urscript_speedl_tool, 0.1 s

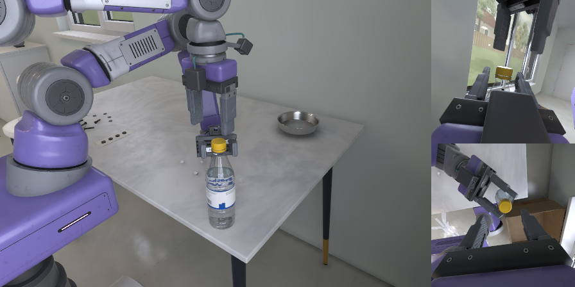R -20 249 538, 0 100 0, 76 0 -65, 70. L -8 315 541, 7 -38 -92, -100 -2 -7, 53. Camera 510, -2 48 87, 100 5 0

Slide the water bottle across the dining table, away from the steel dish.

speedl(in_tool([0.000, 0.000, 0.000, 0.00, 0.00, 0.00]), a=5) # right
rq_move(65) # right
speedl(in_tool([0.000, 0.000, 0.000, -0.01, 0.01, 0.02]), a=5) # left
rq_move(22) # left
